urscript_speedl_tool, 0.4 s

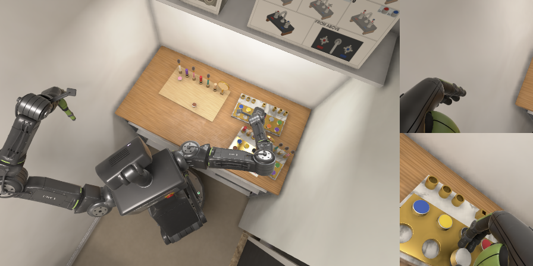R 327 1244 523, -1 100 0, 50 0 87, 23, tips 15 28 124, 24 65 125, 7 67 125, -10 43 56, -22 42 51. L -521 769 376, 0 100 0, 47 0 -88, 96, tips 15 12 123, 21 -106 124, 4 -106 125, -13 -107 122, -28 -104 102. Base. Camera 1304, 0 95 32, 100 0 0

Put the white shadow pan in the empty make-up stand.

speedl(in_tool([-0.014, 0.001, 0.013, -0.02, -0.01, 0.01]), a=5) # right
rq_move(233) # right
set_thumb([-0.002, -0.009, 0.003]) # right
set_index([-0.001, 0.001, 0.001]) # right
set_middle([0.000, 0.000, 0.000]) # right
set_ring([0.000, 0.000, 0.000]) # right
set_little([0.000, 0.000, 0.000]) # right
speedl(in_tool([0.000, -0.001, 0.000, 0.00, 0.00, 0.00]), a=5) # left
rq_move(0) # left
set_thumb([0.000, 0.000, 0.000]) # left
set_index([0.000, 0.000, 0.000]) # left
set_middle([0.000, 0.000, 0.000]) # left
set_ring([0.000, 0.000, 0.000]) # left
set_little([0.000, 0.000, 0.000]) # left
set_base([0.000, 0.000, 0.000])
